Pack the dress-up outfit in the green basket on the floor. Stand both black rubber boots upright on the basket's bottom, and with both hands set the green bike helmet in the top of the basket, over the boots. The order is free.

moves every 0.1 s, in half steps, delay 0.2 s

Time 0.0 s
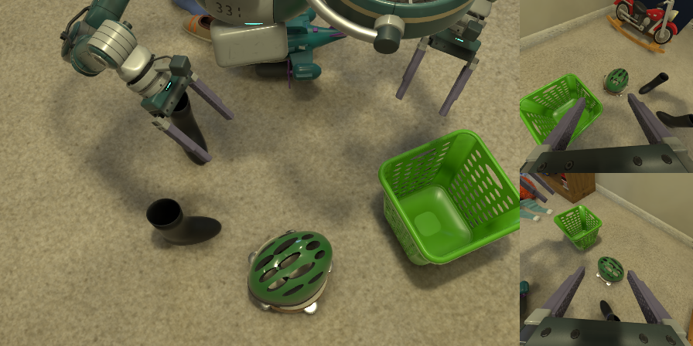C567 R472702347560575472461497408080e409695393 L566720372463570439407475527080e567706452

hold
R500506500 L500506500
R500520500e500518500 L500520500e500518500
R500536500e500536500 L500536500e500536500
R500544500e501546499 L500544500e503548500
R500536500e501540499 L500538500e503540500
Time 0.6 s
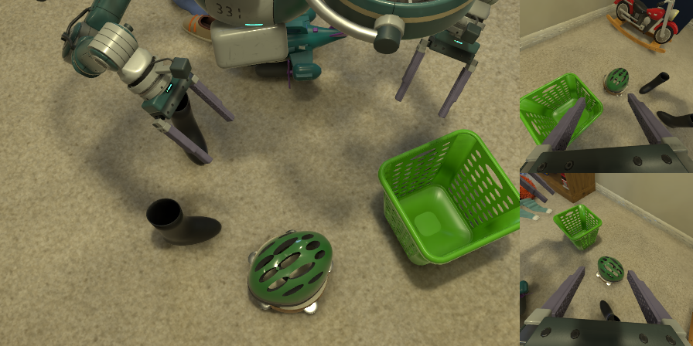C567 R472704347560575472461497408080e409696393 L566723372463570439407475527080e567707452

R500524500e500526500 L500524500e503526500
hold
R500502500
hold
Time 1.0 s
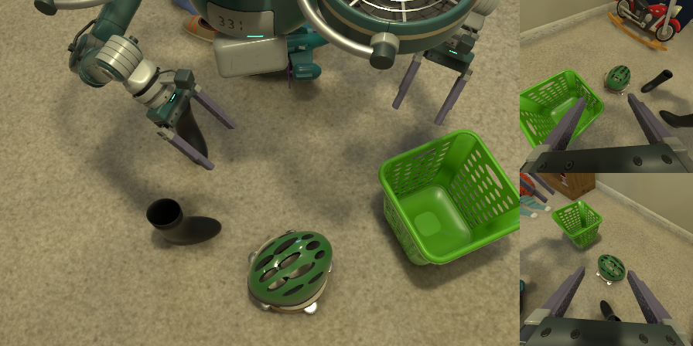C567 R472711347560575472461497408080e409704393 L566729372463570439407475527080e567715452

hold
hold
R484526501500502500460
R467552504500504500460
R450580507500506500460
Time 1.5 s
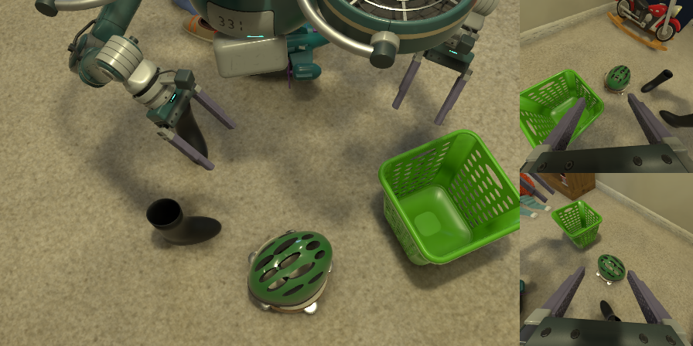C567 R472711347560575472461497408080e409704393 L566729372463570439407475527080e567715452

R441588508499508501500
R435598508500508503500
R434596510500508503465
R434594507501508501500
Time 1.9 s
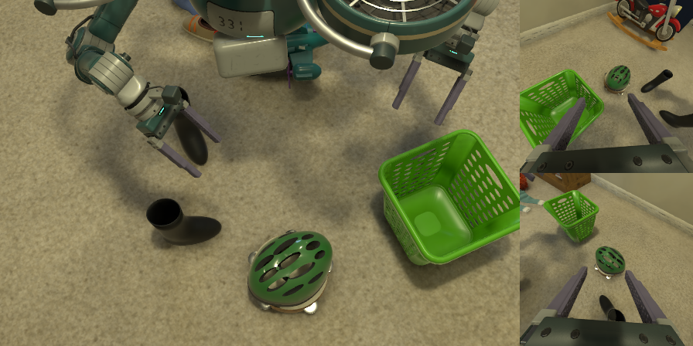C567 R462726349558575469457496410067e403711403 L566729372463570439407475527080e567715452

R432594508500508503500
R432594508500508503500
R434596507499508501500e493518558
R438598506500508500500e501518547
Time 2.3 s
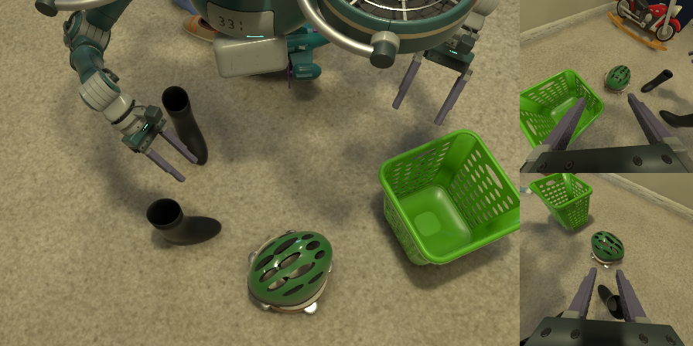C567 R449745350556576467453496412036e397717417 L566729372463570439407475527080e568715452

R443602503500508503500e507518535
R453600498500510503500e513518521
R465598496500508503500
R480584494500506503500
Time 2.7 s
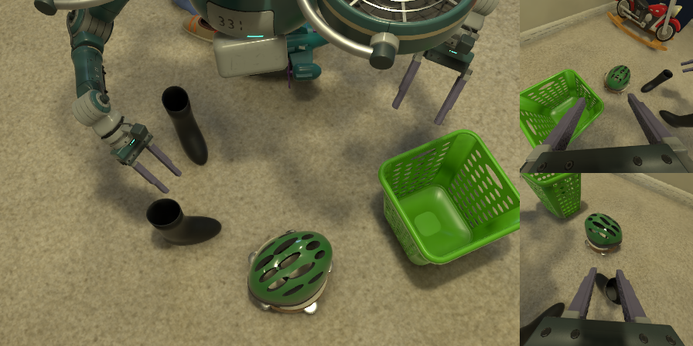C567 R439762351554576464449496414036e396720427 L566729373463570439407475527080e567715452

R493564493500506503500
R499536493
R500514497
hold
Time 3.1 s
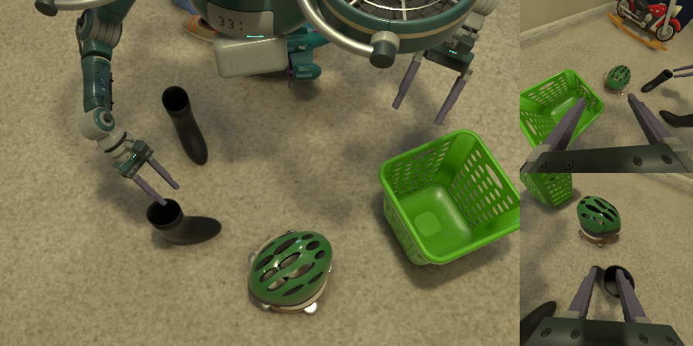C567 R434779350552577462445496417036e400724428 L566729372463570439407475527080e567715452

R499500501500500500500
hold
hold
R507520496
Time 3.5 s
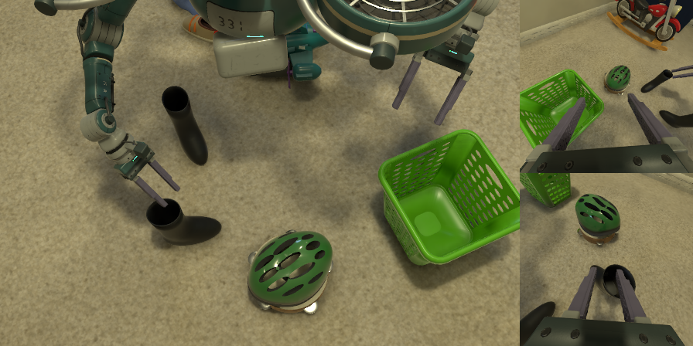C567 R434780350551577461444495417036e401724428 L566729372463570439407475527080e567715452

R513542490
R517556489
R514554492500502500472
R508550494
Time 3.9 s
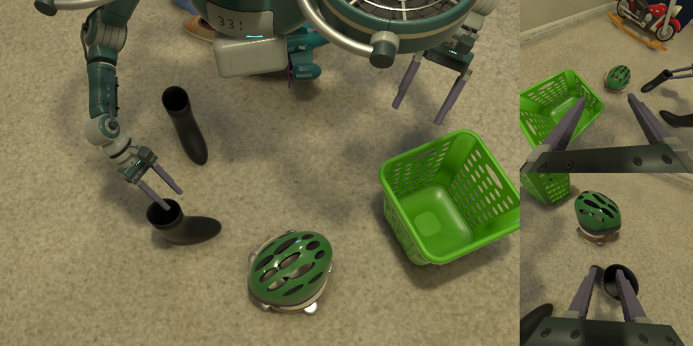C567 R435784349551577461444495417036e403725426 L566729372463570439407475527080e567715452

R506542497
R501524499
hold
hold
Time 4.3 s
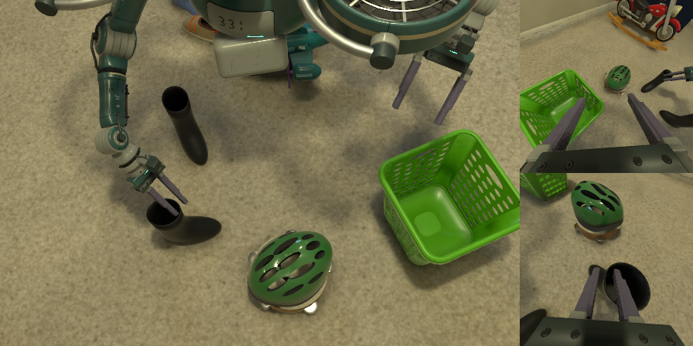C567 R437794348551576461444496417021e408728423 L566729372463570439407475527080e567715452

R503502500
R503502500500500500497
hold
hold
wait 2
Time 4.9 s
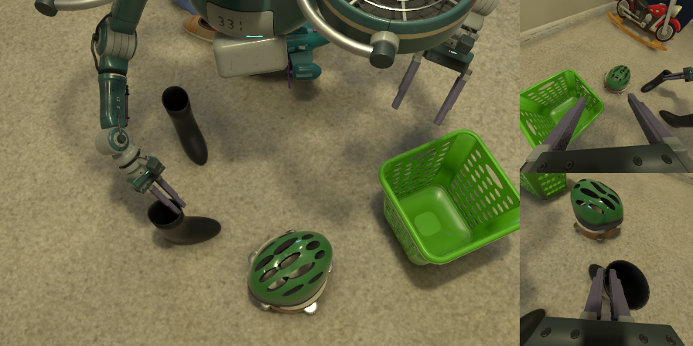C567 R437795348551576461444496417009e408728422 L566729372463570439407475527080e567715452

hold
R511470500499496501500
R524440501499490501500 L497502497500502500460
R551420506500484500500 L480512483501514499460
R576424511500480500500 L458524466501526496460
R599438514499478499500e513506493 L444532455501536493500
